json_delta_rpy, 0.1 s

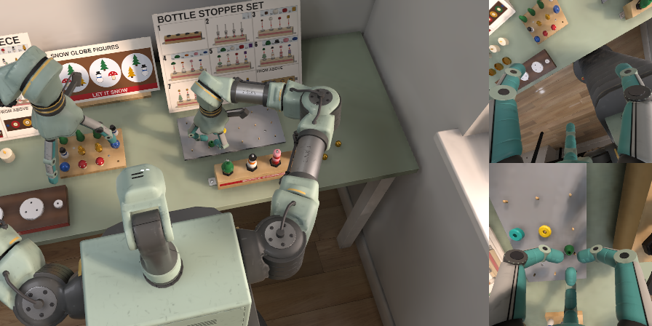R 503 -167 45, -1 0 -100, -82 57 1, 24, tips 0 -20 132, 17 10 132, -17 11 133. L 352 153 375, 0 0 -100, 0 -100 0, 142, tips 0 82 147, 71 -41 147, -71 -41 147. Base. Camera -248 -54 1315, 45 -13 -88, -22 -98 3

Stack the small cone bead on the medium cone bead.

{}
